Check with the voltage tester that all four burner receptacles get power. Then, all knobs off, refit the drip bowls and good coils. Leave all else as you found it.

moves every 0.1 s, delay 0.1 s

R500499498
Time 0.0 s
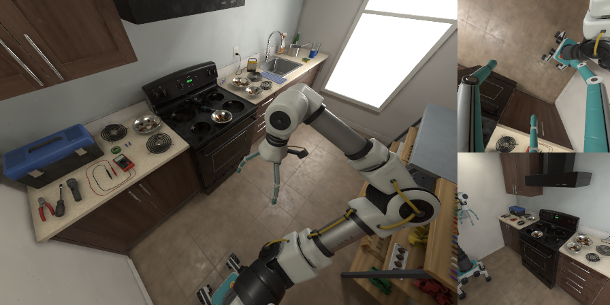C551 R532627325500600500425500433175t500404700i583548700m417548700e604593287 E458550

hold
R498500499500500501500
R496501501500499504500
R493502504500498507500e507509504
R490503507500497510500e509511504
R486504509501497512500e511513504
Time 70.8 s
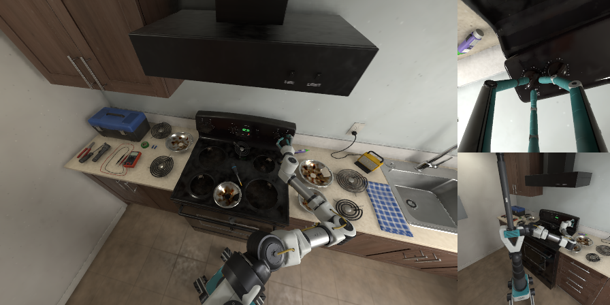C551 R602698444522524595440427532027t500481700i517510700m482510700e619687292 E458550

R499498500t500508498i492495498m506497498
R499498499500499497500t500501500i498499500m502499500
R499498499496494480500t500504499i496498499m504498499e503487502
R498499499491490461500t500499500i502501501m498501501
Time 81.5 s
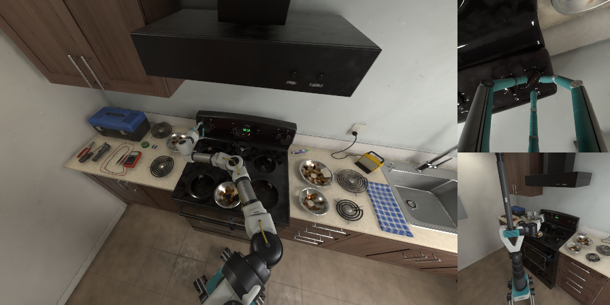C551 R447697479522525594439428533029t500479699i518510700m482510699e510668363 E458550

R502501507500500501500t500501500i498499500m501499500
Rt500504500i497498500m503498500
R500498498499499497500m502499501
R499499498496494480500t500501500m501500500
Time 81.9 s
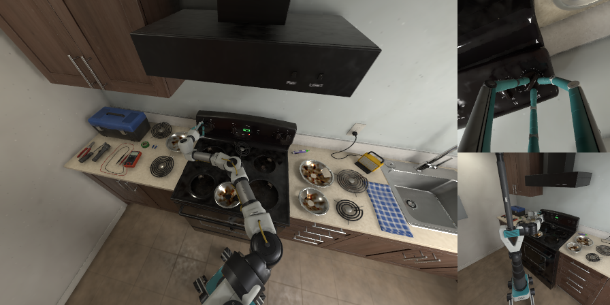C551 R448698482522525594441427533020t500484699i514508699m486508699e507670362 E458550

R499499498492490460500t500505498i492495497m508496497
R499499498488486445500t500511497i486492495m514492495
R499500497487485439500t500513496i484490494m515491494e493486499
R500499497487484439500
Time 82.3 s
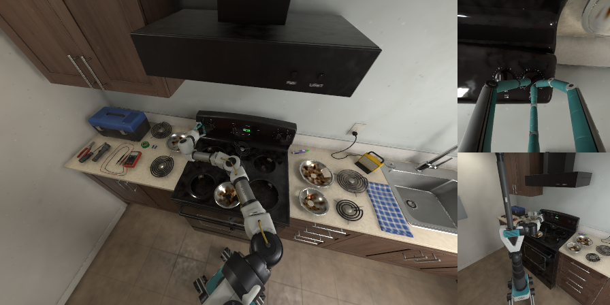C551 R447699482522524595411465529007t500486699i505508697m495503696e507668362 E458550

R501499497488485443500t500510497i496492498m507496498
R500498497491490460500t500507498i501494499m503498499
R500497496495495479500t500504499i501496500m501499500
R497494486t500501500i499499500m500499500
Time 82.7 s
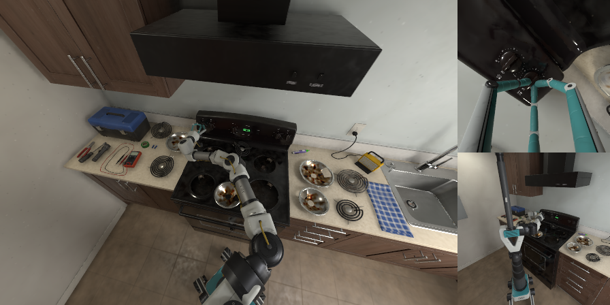C551 R447699482521524595405526515006t500486699i506507697m496504697e506663362 E458550

R495491475t500500499i499500500m499500500
R493489465t500499499i499500499m499500499e510489502
R494490466t500494501i506504500m493504501
R495494476t500488501i514506501m487508502
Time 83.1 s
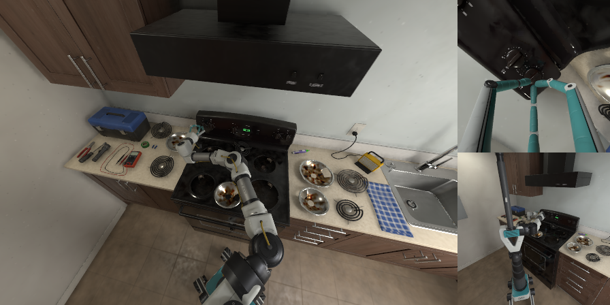C551 R445697474521524595405528514009t500485698i505507697m494504696e509660363 E458550

R498496488t500490501i515505502m486508502
hold
Ri505501501m495502501
Rm498501501
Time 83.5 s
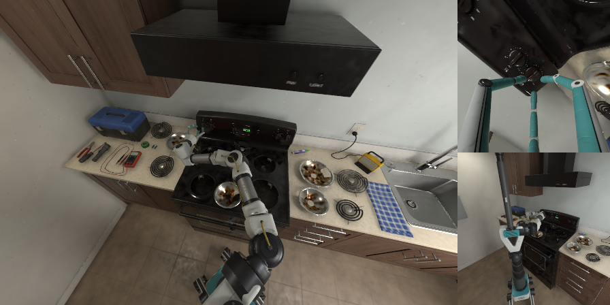C551 R445696470521524595405528514037t500474699i521513699m480512699e510658364 E458550

R500498496
R498497490
R496495481
R493492469
R492490458
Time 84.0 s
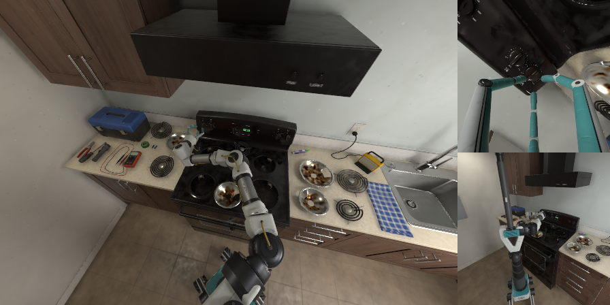C551 R444696469522524595405528514040t500474699i523513700m477513700e511658364 E458550

R490488452e503491500
R490488452
R491489460
R494493470
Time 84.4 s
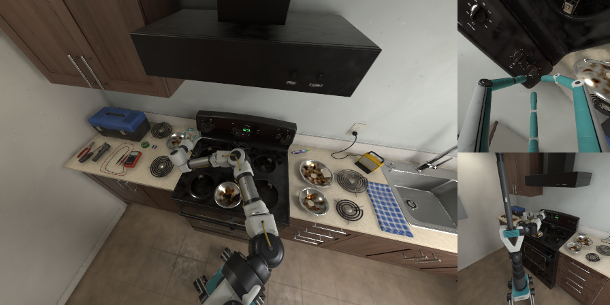C551 R441693453521524595405528514040t500474699i523513700m477513700e512654364 E458550

R496495482
hold
hold
hold
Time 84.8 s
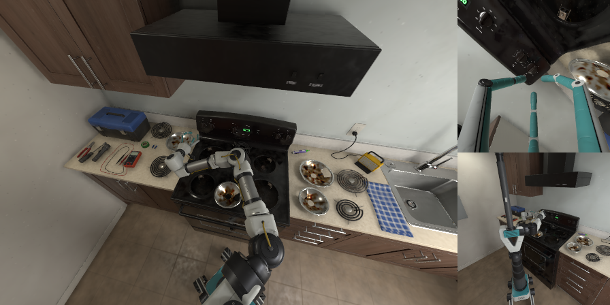C551 R439691446521524595405528514040t500474699i523513700m477513700e512654364 E458550

hold
B499500497
B498499489
B496497476
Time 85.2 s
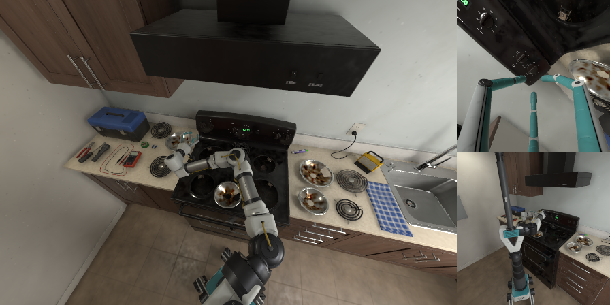C551 R439691446522524595405528514040t500474699i523513700m477513700e511654364 E458550

B493495463
B490494451
B489493440
B487492431
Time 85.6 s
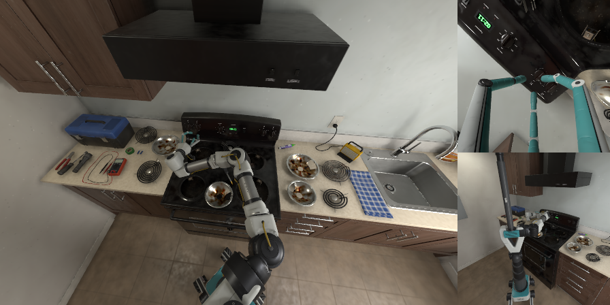C551 R440691446522524594405528515040t500474699i523513700m477513700e509654365 E458550

B486492425
B484491421
B484491419
B484491419
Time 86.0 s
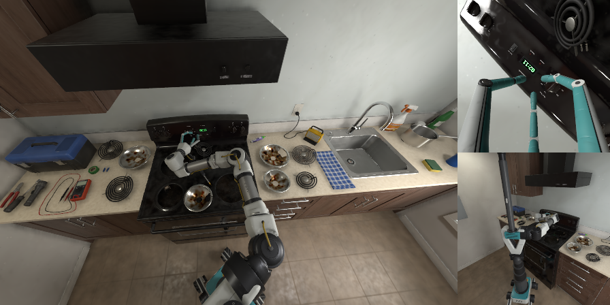C551 R439691446522524595405528514040t500474699i523513700m477513700e507654364 E458550

R500498498 B485492421
B486492426
B487492433
B489493442
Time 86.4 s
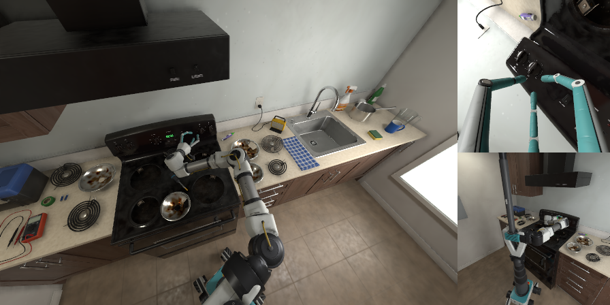C551 R439691446521524595405528514040t500474699i523513700m477513700e507654364 E458550

B491494453
B494496465
B496498478
hold
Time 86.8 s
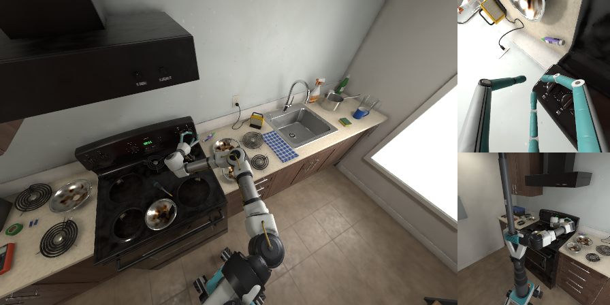C551 R438691445521524595405528514040t500474699i523513700m477513700e509654363 E458550

hold
hold
hold
hold
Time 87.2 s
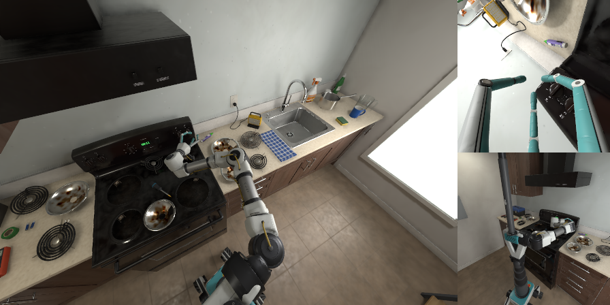C551 R439691445522524595405528514040t500474699i523513700m477513700e511654364 E458550

hold
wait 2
E510501
E535505
E569510
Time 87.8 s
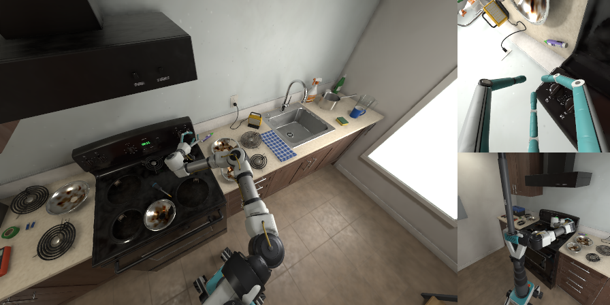C551 R440691446522524594405528515040t500474699i523513700m477513700e512654364 E458550

E600514
E619517
E620517
E603514
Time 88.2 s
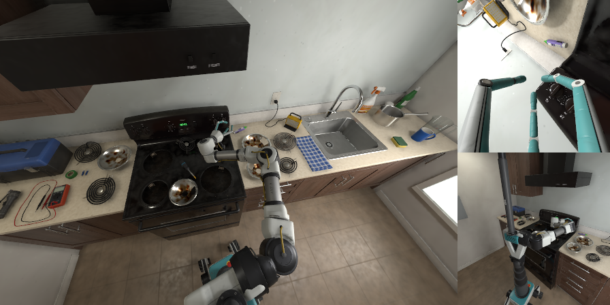C553 R514690454552524582416528545040t500474699i523513700m477513700e555653353 E478553

E569509
hold
hold
hold
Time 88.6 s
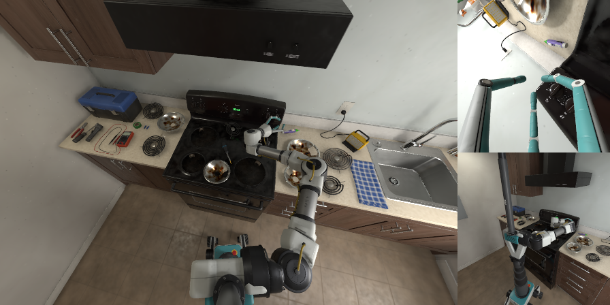C556 R590690436577524558437528572040t500474699i523513700m477513700e593652326 E498556

hold
hold
hold
R507499490502498506500t500498500i502501500m498501500
R517500480503497512500t500495500i505503500m495503500
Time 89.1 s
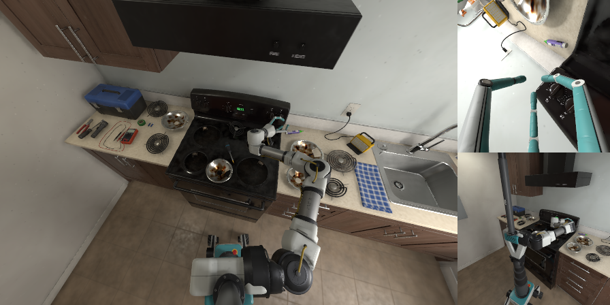C556 R593690434578524557438528573040t500474699i523513700m477513700e595652325 E499556

R534501464505495522500
R546502453506494530500
R555503444507493537500e586503414
R558503440506494541500e580504400
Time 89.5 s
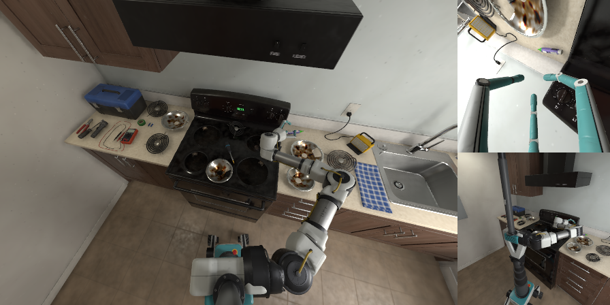C556 R605692423566540564429506570050t500469699i527516700m473516700e613652311 E499556

R559503439504495543500
R558504439502497543500
R559505439499498543500
R559505440497500543500
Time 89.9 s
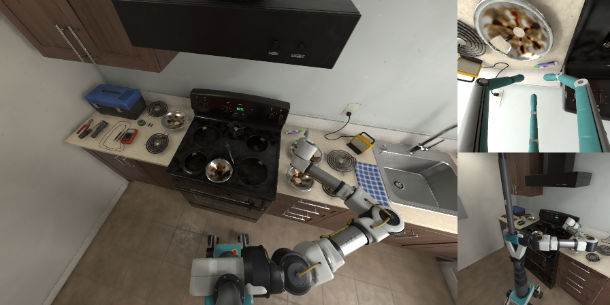C556 R622696403536563569433466566051t500469699i528516700m473516700e636654276 E499556

R561504441494501543500
R560506443492502542500
R555510449490502540500
R545515458490502535500
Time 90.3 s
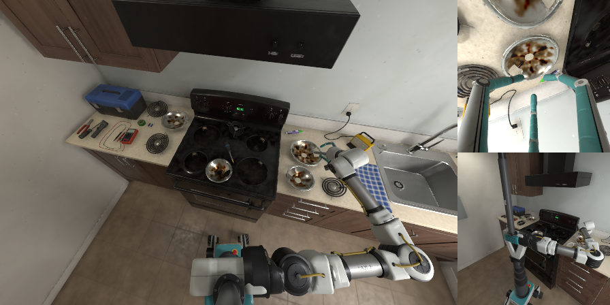C556 R641699383501577564458442570051t500469699i528516700m472516700e643658247 E499556

R526517478493501524500
R509518496
R497515506
R495510507
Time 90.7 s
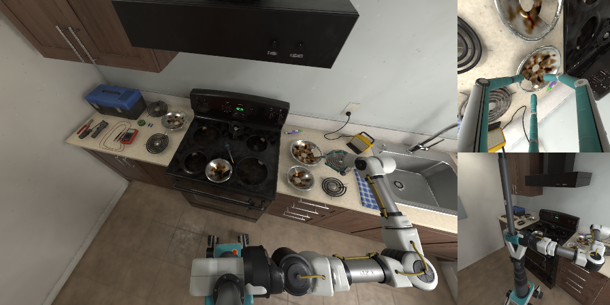C556 R649705375480578559475438574051t500469699i528516700m472516700e642659242 E499556

hold
hold
hold
hold
R498509499
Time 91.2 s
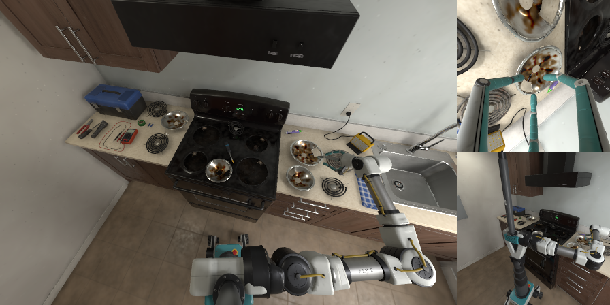C556 R648707377481579559475438574051t500469699i528516700m472516700e642658244 E499556

R498521498499500500500
R498537498
R497546499
R495547505
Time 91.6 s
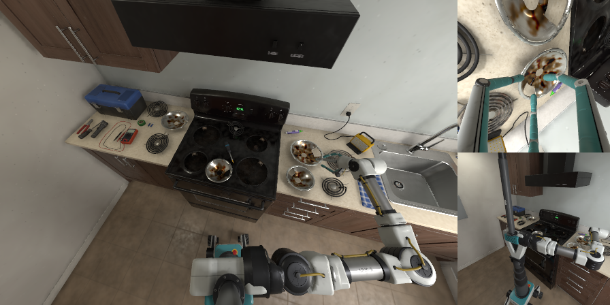C556 R648716377480579558475439575051t500469699i528516700m472516700e643659244 E499556

R494541510t500503500i497498500m503498500
R493530514t500505500i495497500m504497500
R494521512t500505500m504497500
R496511507t500501500m502499500
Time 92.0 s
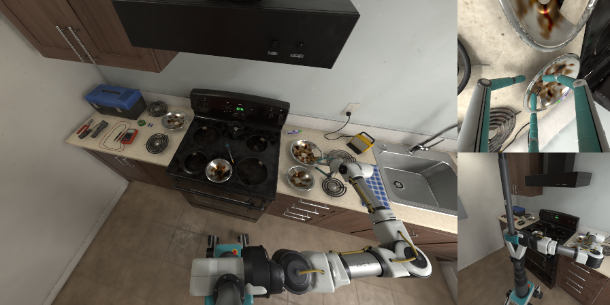C556 R647729380480579558475439575044t500472699i525514700m475514700e642659247 E499556

Rt500506499i492496498m508496498
Rt500502500i498499500m502499500
Rt500504499i495497499m505497499
Rt500500501i500500501m500500501
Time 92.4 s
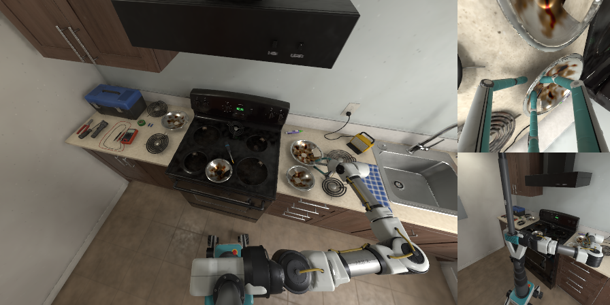C556 R646732382481579558475439575030t500478699i518510699m482510699e642659250 E499556

Rt500503501i497498501m503498501
Rt500503501i497498501m503498501
R498498499t500505500i496497500m504498500
Rt500506500i495497500m505497500
Rt500506500i495497500m505497500
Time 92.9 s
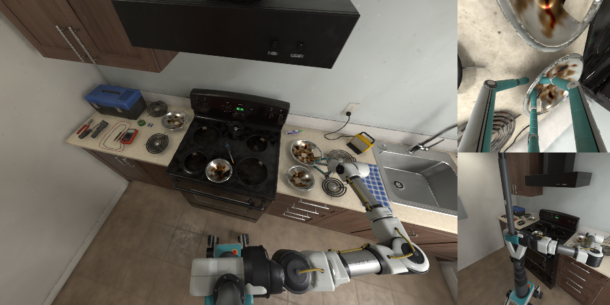C556 R646732382481579558475439575021t500483700i514508700m485508700e642659250 E499556

Rt500506500i495497500m505497500
Rt500506500i495497500m505497500
Rt500506500i495497500m505497500
Rt500506500i495497500m505497500
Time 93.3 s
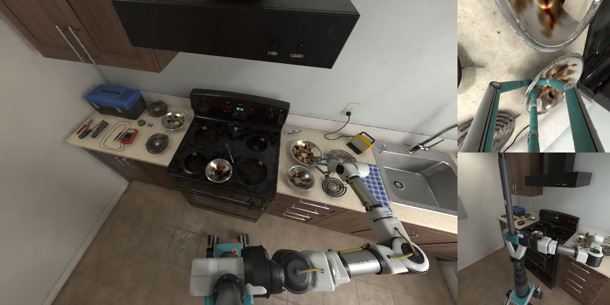C556 R646732382481579558475439575008t500490700i509505700m491505700e642659250 E499556

Rt500502499i498498499m502498499
Rt500508496i491493495m509494495
Rt500514494i484489492m516489492
R499497498t500518493i480487490m519487491
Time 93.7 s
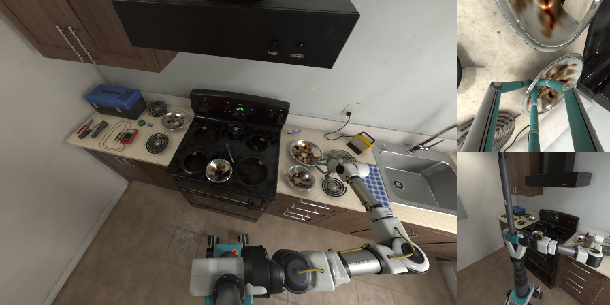C556 R646732382481579558475439575002t500492700i506504700m495504699e642659250 E499556

R499490498i481487490m517487491
R499480499i482487491
R498467499
R498457499i483487491
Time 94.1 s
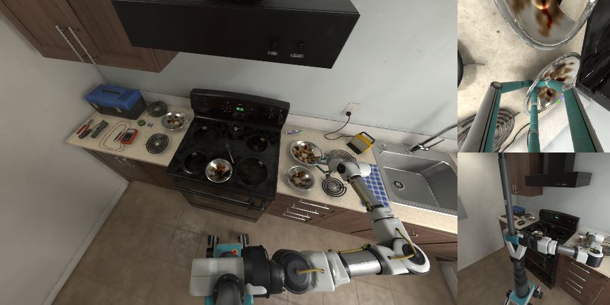C556 R646729382481579558475439575000t500493699i504504699m496504699e642659249 E499556

R498451499
R499450499i481487490m518488490
R499457500
R499467499
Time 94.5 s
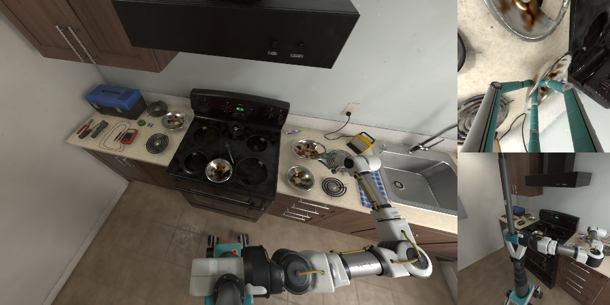C556 R646713382481579558475439575000t500493699i504504699m496504699e642658248 E499556

R498481499i481487490
hold
R498496499
R499497499501500501500
